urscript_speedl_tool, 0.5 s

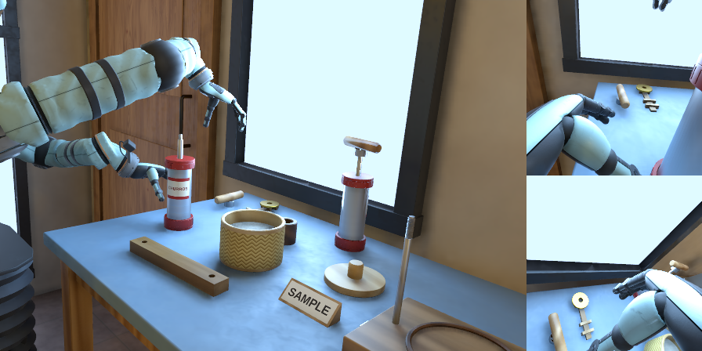R -93 157 1154, 4 98 19, 99 -1 -15, 81, tips 12 -8 104, 18 85 106, 3 87 105. L -206 329 1083, 69 64 -34, -45 0 -90, 81, tips 13 8 104, 18 -87 105, 3 -87 105. Base. Camera 387, 2 24 97, 100 -7 0

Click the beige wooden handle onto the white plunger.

speedl(in_tool([-0.027, 0.002, 0.127, -0.18, 0.04, 0.86]), a=5) # right
rq_move(96) # right
set_thumb([0.000, 0.037, 0.000]) # right
set_index([0.000, -0.027, 0.000]) # right
set_middle([0.000, -0.036, 0.000]) # right
speedl(in_tool([0.015, 0.088, 0.036, -0.39, 0.00, 0.33]), a=5) # left
rq_move(0) # left
set_thumb([0.000, 0.000, 0.000]) # left
set_index([0.000, 0.000, 0.000]) # left
set_middle([0.000, 0.000, 0.000]) # left
set_base([0.000, 0.000, 0.000])
